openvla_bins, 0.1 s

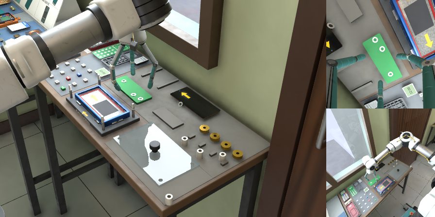R -93 -86 1394, -1 80 59, -92 -24 32, 97, tips 0 -54 199, 49 28 199, -47 26 199. Base. Camera 782, 1 -81 -59

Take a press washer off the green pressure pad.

128 127 127 128 128 128 139 128 129 128 128 128 128 129 128 128 128 128 128
